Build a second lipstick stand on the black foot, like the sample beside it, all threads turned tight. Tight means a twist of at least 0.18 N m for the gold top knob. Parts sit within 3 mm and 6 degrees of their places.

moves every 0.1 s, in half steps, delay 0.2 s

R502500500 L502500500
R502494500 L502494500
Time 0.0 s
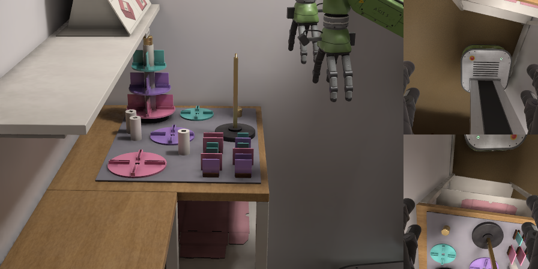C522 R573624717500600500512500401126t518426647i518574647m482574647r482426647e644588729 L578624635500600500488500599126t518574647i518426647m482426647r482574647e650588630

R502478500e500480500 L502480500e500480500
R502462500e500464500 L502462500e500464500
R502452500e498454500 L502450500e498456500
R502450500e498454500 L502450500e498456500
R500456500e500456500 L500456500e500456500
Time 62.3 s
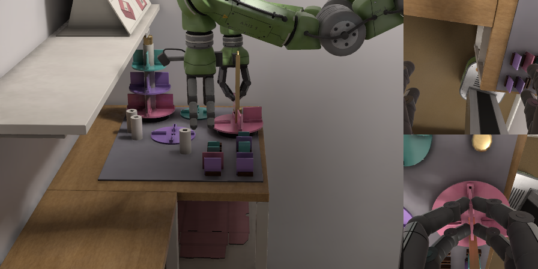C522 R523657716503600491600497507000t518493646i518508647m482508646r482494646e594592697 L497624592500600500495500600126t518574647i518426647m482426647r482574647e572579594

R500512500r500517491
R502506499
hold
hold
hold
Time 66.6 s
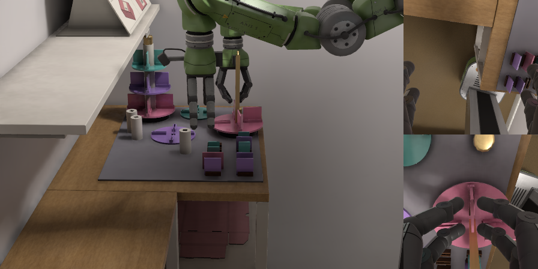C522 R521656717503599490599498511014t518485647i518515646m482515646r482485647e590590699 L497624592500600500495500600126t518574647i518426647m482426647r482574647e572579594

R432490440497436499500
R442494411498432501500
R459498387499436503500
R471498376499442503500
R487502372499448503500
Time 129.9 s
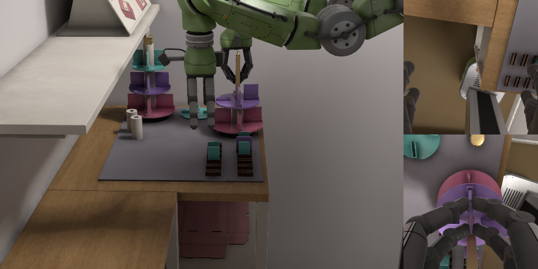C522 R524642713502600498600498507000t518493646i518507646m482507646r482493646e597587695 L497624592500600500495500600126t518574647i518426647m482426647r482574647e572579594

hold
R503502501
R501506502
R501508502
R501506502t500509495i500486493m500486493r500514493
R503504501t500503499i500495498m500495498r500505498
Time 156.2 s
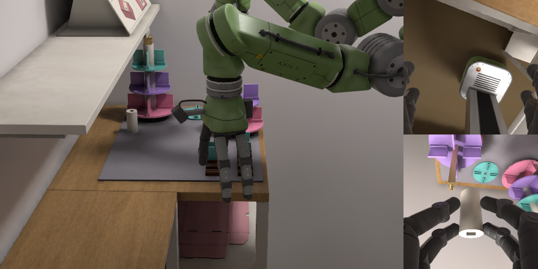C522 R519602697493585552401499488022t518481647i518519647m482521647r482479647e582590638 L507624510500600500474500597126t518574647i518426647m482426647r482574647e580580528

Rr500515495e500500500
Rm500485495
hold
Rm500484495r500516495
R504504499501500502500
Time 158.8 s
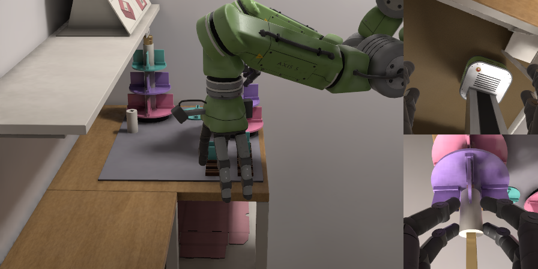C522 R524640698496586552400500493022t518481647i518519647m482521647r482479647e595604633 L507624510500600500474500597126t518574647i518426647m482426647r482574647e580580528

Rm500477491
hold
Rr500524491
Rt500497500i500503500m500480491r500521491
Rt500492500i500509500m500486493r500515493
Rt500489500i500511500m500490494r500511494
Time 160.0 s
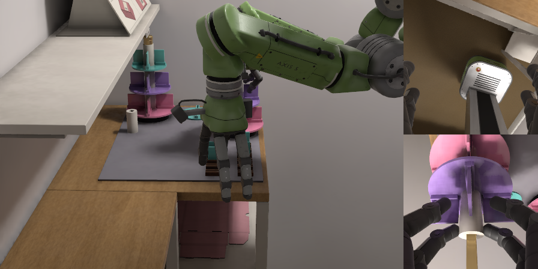C522 R524642698496586551400500493045t518470647i518530647m482522644r482478644e595604633 L507624510500600500474500597126t518574647i518426647m482426647r482574647e580580528

Rm500501500r500499500
Rm500502501r500499501
Rm500503501r500497501
Rm500505502r500495502
R504496499m500506502r500494502
R502482499
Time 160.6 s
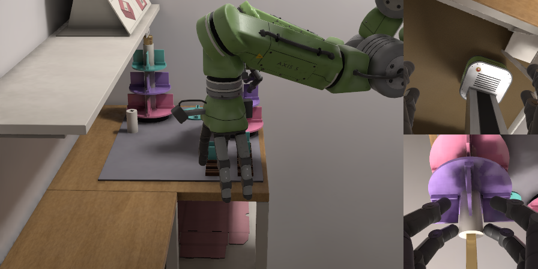C522 R524642698496586552400499493045t518470647i518530647m482524645r482476645e595604633 L507624510500600500474500597126t518574647i518426647m482426647r482574647e580580528

R501468498
R502462483496500499500
R501466465493498498500m500501500r500499500
R491478444487492497500
R478492431479480497500
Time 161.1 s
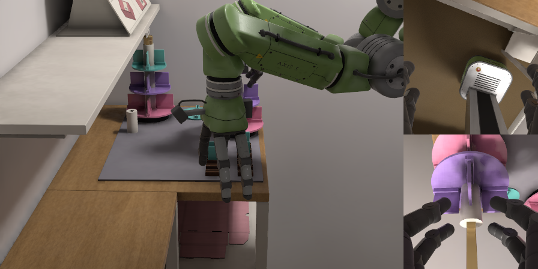C522 R525637697496586551400500493045t518470647i518530647m482530647r482470647e595603633 L507624510500600500474500597126t518574647i518426647m482426647r482574647e580580528

R457500441474462496500
R438504461473444493500
R428504478475430490500
R429504483477426490500
R439506481479428489500
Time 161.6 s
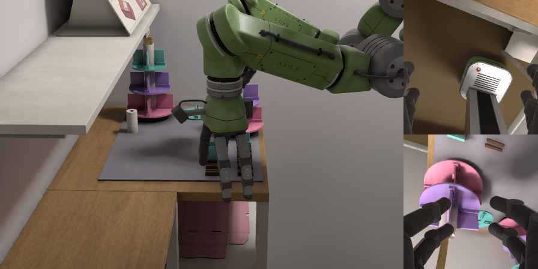C522 R516635682489594533405501468045t518470647i518530647m482530647r482470647e590601634 L507624510500600500474500597126t518574647i518426647m482426647r482574647e580580528

R451504478482436488500
R464502481489450490500
R476500486494464493500
R487500491497480497500
hold
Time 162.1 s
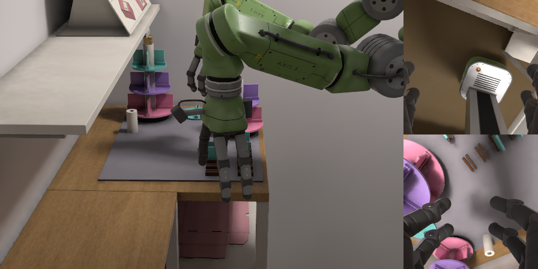C522 R500637676488599509439500420045t518470647i518530647m482530647r482470647e576596641 L507624510500600500474500597126t518574647i518426647m482426647r482574647e580580528

hold
hold
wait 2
R504500501
hold
hold
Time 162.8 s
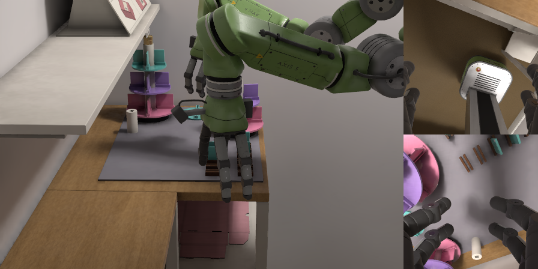C522 R499637675489599507447500415045t518470647i518530647m482530647r482470647e574595642 L507624510500600500474500597126t518574647i518426647m482426647r482574647e580580528

hold
B499498501
B498493502
B496484505
B493475507
R504500507498500500500 B490466510
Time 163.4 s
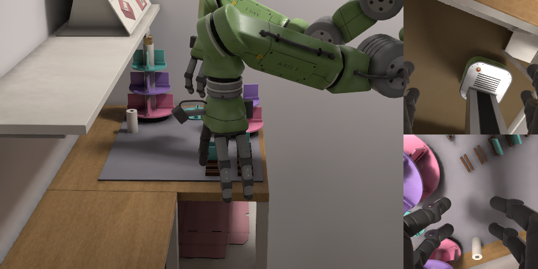C522 R499637676489599507447500415045t518470647i518530647m482530647r482470647e575595644 L508624511500600500474500597126t518574647i518426647m482426647r482574647e581580530

B488458511
R504500507 B486451513
B485446515
B484442517
B483439518
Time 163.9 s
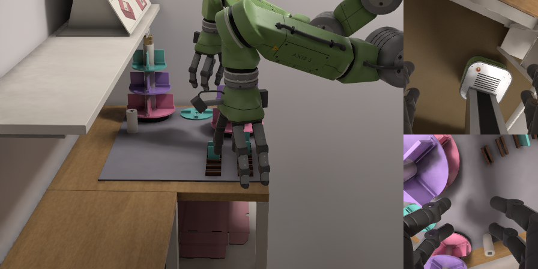C522 R502637690488599506450500414045t518470647i518530647m482530647r482470647e579595660 L516624525500600500471500596126t518574647i518426647m482426647r482574647e588580546

B482436519
B482435519
B482435518
B483437518
B483439517
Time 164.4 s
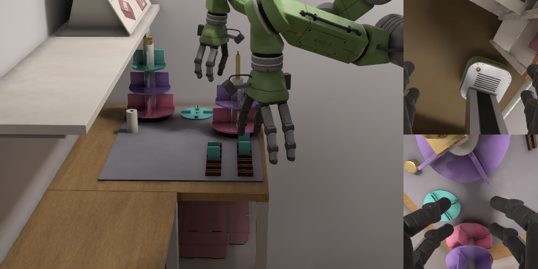C522 R504637714488599505456500410045t518470647i518530647m482530647r482470647e583595689 L530624550500600500464500593126t518574647i518426647m482426647r482574647e601580576

B484443516
B485448515
B488454514
B489460511
B491468509
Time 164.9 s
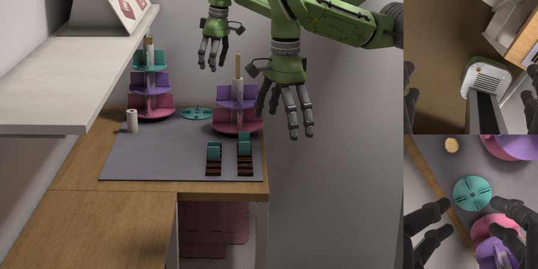C522 R506637740488599504462499408045t518470647i518530647m482530647r482470647e586595721 L543624579500600500458500591126t518574647i518426647m482426647r482574647e612580610

B493477507
B496485504
hold
hold
hold
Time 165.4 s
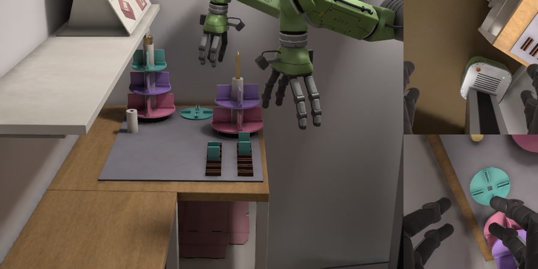C522 R506637751488599504464499407045t518470647i518530647m482530647r482470647e587595732 L547624590500600500456500590126t518574647i518426647m482426647r482574647e614580621

R495516488500492498500t500495500i500505500m500505500r500495500 B500499500
R489540485498484494500t500489500i500511500m500511500r500489500
R481568477497476490500t500484500i500516500m500516500r500484500
R472590470497470488500t500482500i500518500m500518500r500482500
R472600464497468488500t500482500i500519500m500519500r500481500
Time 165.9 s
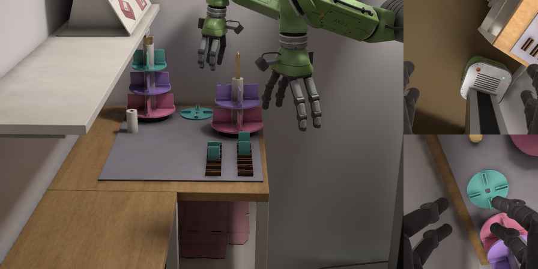C522 R504643747491600503471500404058t518462647i518537647m482537647r482463647e584596731 L547624589500600500456500590126t518574647i518426647m482426647r482574647e615580621

R476598465499472490500t500482500i500519500m500519500r500481500
R484580475500482494500t500484500i500517500m500518500r500482500
R493558484500490498500
R502530494i500506499m500506499r500494499
R504510500
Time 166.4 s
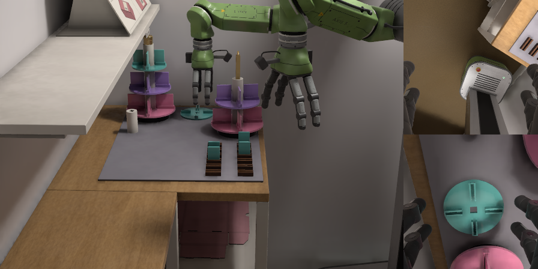C522 R499665740500600500492500400109t518437647i518562647m482562647r482438647e575596731 L546624590500600500456500590126t518574647i518426647m482426647r482574647e615580621

hold
hold
R500508502500498500500
R500518502
R502524502
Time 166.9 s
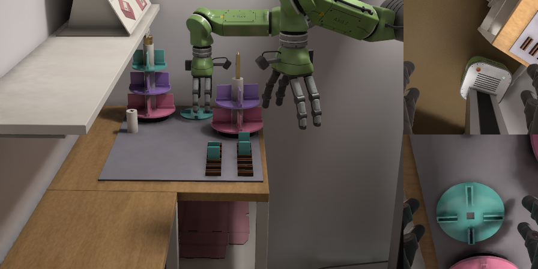C522 R498669740500600500494500400120t518432647i518568646m482568646r482432646e575596731 L547624590500600500456500590126t518574647i518426647m482426647r482574647e615580621

R502524502
R502520502
R502516500
R502508500
hold
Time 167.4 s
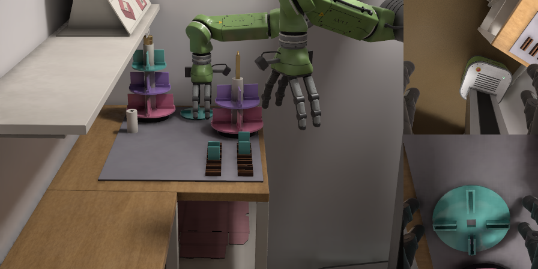C522 R498675740500600500495500400120t518432647i518568646m482568646r482432646e573596731 L547624590500600500456500590126t518574647i518426647m482426647r482574647e615580621

hold
Rt500503499i500497500m500497500r500503500
Rt500509499i500491500m500491500r500509500
Rt500512500i500487500m500487500r500513500
Rt500507501i500497501m500497501r500503501
Rt500506502i500488502m500488502r500512502
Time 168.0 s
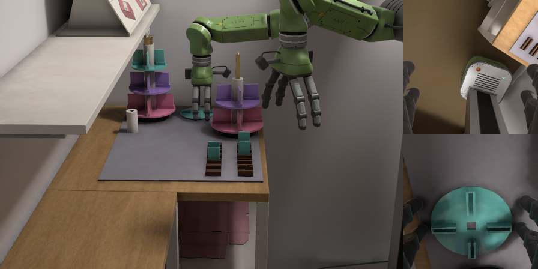C522 R498676740500600500495500400108t518438646i518562647m482562647r482438647e573596731 L547624590500600500456500590126t518574647i518426647m482426647r482574647e615580621

Rt500504501i500489502m500488502r500512502
Rt500502501i500491501m500491501r500509501
Ri500498500m500493501r500507501
Rt500499500
hold
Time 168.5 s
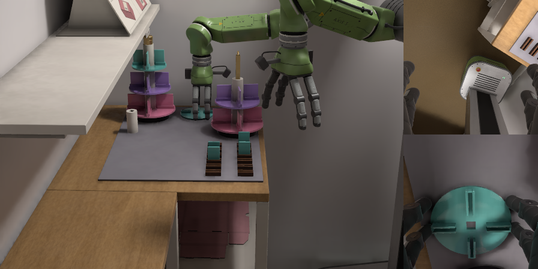C522 R498676740500600500495500400089t518445648i518550648m482558648r482443648e573596731 L547624590500600500456500590126t518574647i518426647m482426647r482574647e615580621

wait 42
R504486500
R506468500
R510440497i500499500m500492501r500508501
R518418493t500502500i500498500m500490501r500510501
R525398486500500502500t500503500i500496500m500489501r500511501
R531386478t500504500i500495500m500487501r500513501
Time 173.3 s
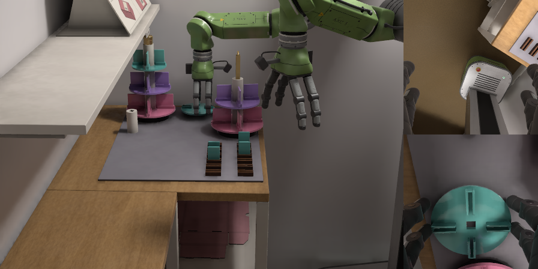C522 R499670740500600500495500400089t518445648i518550648m482557648r482443648e576596731 L546624590500600500456500590126t518574647i518426647m482426647r482574647e615580621

R534380470t500504500i500494500m500486501r500514501
R534380462498500500500t500504500i500494500m500484501r500516501
R529382454t500504500i500494500m500482500r500517500
R527384446500500502500t500495499i500511499m500497499r500503499
R526388438500498502500i500513498
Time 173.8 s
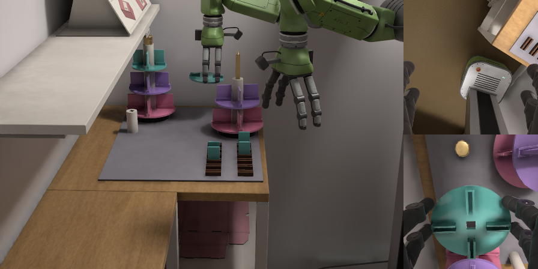C522 R508638733497600500495500400076t518451648i518543648m482557648r482443648e584592727 L547624590500600500456500590126t518574647i518426647m482426647r482574647e614580621

R530394432m500497499r500504499
R540410427498494498500m500496499r500505499
R547434425500492498500m500495500
R558466430500490496500m500494500r500506500
R564492440500490496500e552472493 Le498502500
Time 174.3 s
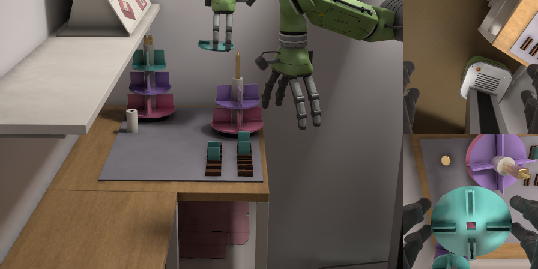C522 R516612716496600500498500400093t518445647i518555646m482558646r482443646e590579723 L547624589500600500456500590126t518574647i518426647m482426647r482574647e614580621

R560512458498492494500m500493501r500507501
R545520475498494494500m500492501
R523516489500496496500r500508501
R508506496500498498500m500491501
Rr500509502
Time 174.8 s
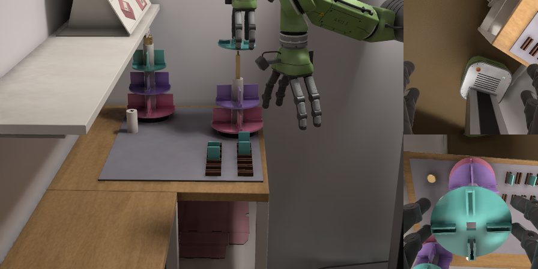C522 R529613704499600500505500400094t518445647i518555646m482557646r482443645e599577722 L547624589500600500456500590126t518574647i518426647m482426647r482574647e614580621

Rm500491502
Rm500490502r500510502
hold
Rm500489501r500511501
R502498502
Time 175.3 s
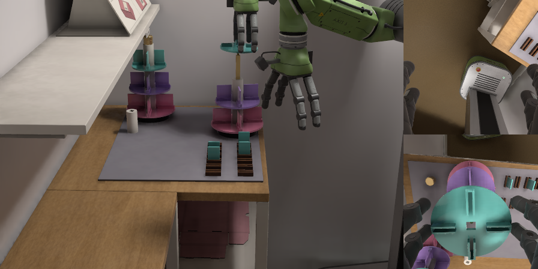C522 R529613704500600500505500400094t518445647i518555646m482557646r482443646e599577722 L547624589500600500456500590126t518574647i518426647m482426647r482574647e614580621

Rm500488501r500512501
R500500500500500498500
R498504500500500494500r500513501
R498506500500500494500m500487501
R498510500502500494500r500514501
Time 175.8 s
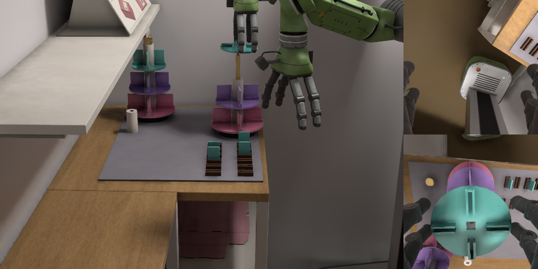C522 R529613704501600500505500400094t518445647i518555646m482557647r482443646e599577722 L547624589500600500456500590126t518574647i518426647m482426647r482574647e614580621

R500514500
R502518500500500498500m500486501
R502520500m500485500r500515500
R502516502
hold
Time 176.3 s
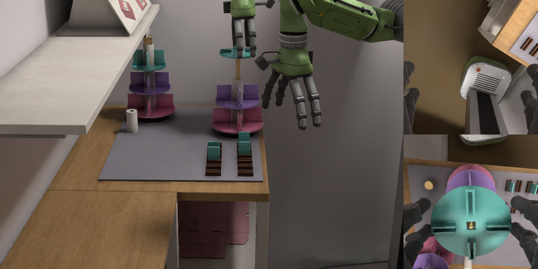C522 R528618704505600500505500400094t518445647i518555646m482557647r482443647e597578721 L547624589500600500456500590126t518574647i518426647m482426647r482574647e614580621

Rm500484501r500516501
R502500500
Rm500483501
Rr500517501
hold
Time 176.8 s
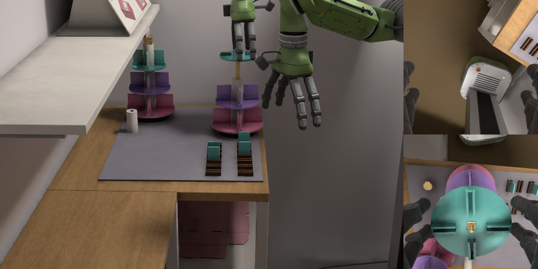C522 R528619704505600500505500400094t518445647i518555646m482557646r482444646e597579721 L547624589500600500456500590126t518574647i518426647m482426647r482574647e614580621

R502502502m500482501
R504516502r500518501
R504532500
R502548500502502500500m500481501r500519501
R502558500
R502552502
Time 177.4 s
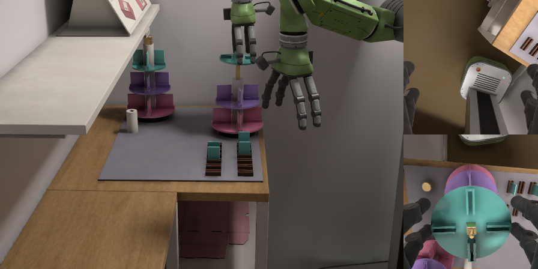C522 R528624703505600500505500400094t518445647i518555646m482557646r482444646e597584721 L547624589500600500456500590126t518574647i518426647m482426647r482574647e614580621

R502536502m500480501r500520501
R502522502
R502514500m500479500
Rr500521500
hold
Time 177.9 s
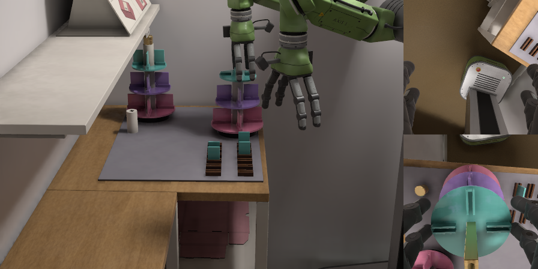C522 R528634704506600501504501400094t518445647i518555646m482557646r482444646e598589721 L547624589500600500456500590126t518574647i518426647m482426647r482574647e614580621

R502498502m500478500
Rr500522500
Rt500496499i500504500m500482501r500518501
Rt500490499i500509500m500488503r500511503
Rt500487499i500513500m500494504r500505504
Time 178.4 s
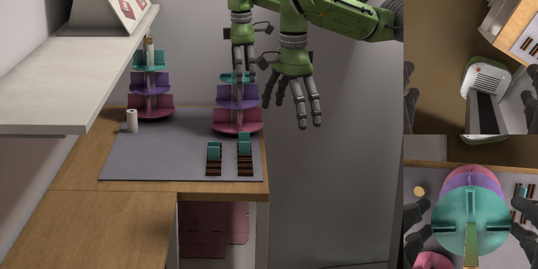C522 R528635704506600501504501400094t518445647i518555646m482556646r482444646e598590721 L547624589500600500456500590126t518574647i518426647m482426647r482574647e614580621

Rt500491500m500496504r500503504
Ri500505500m500498503r500502503
Rm500500502r500500502
Rm500502501r500498501
Rm500503500r500497499
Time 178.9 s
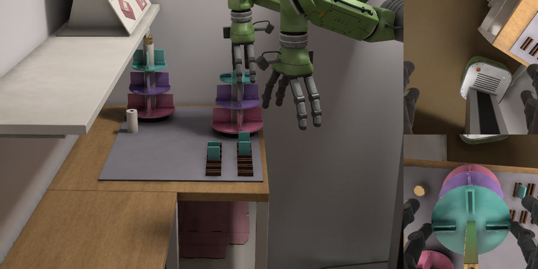C522 R528634704505600501504501400120t518432646i518568646m482558650r482442650e598590721 L547624589500600500456500590126t518574647i518426647m482426647r482574647e614580621

Rm500504499r500496498
Rm500505498r500495498
Rm500506497r500494497
Rr500495498
Rm500504498
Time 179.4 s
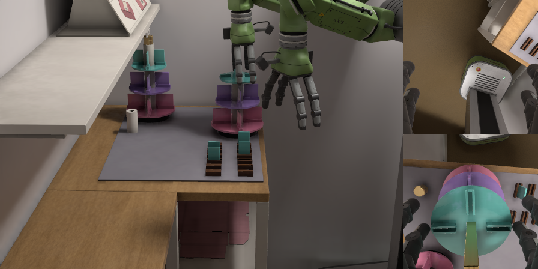C522 R528635704505600501504501400120t518432646i518568646m482563649r482437649e598590721 L547624589500600500456500590126t518574647i518426647m482426647r482574647e614580621

Rr500498499
hold
R502496500
R502486500
R504474500t500504500i500496500m500497500r500504500
R506468500t500506500i500495500m500495500r500505500
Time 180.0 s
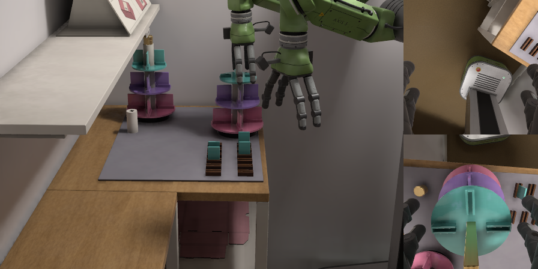C522 R528635704505600501504501400120t518432646i518568646m482568647r482432646e598590721 L547624589500600500456500590126t518574647i518426647m482426647r482574647e614580621

R512468497500502500500t500508500i500492500m500492500r500508500
R525470486498506502500t500510500i500489500m500489500r500511500
R540478473498508506500t500508500i500488500m500488500r500512500
R547490455501508508500t500506500i500488500m500488500r500512500
R546504439501510508500t500505500i500488500m500488500r500512500
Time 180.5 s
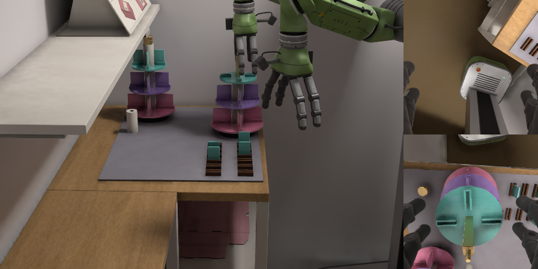C522 R532627701504600500501500400098t518443646i518557647m482558647r482443647e602587722 L547624589500600500456500590126t518574647i518426647m482426647r482574647e614580621

R537520426499508508500t500505500i500488500m500488500r500512500
R525534418499508508500t500507500i500488500m500488500r500512500
R511546419499506508500t500508500i500488500m500488500r500512500
R497556424499502510500t500509500i500488500m500488500r500512500
R484566437499500510500t500509500i500488500m500488500r500512500
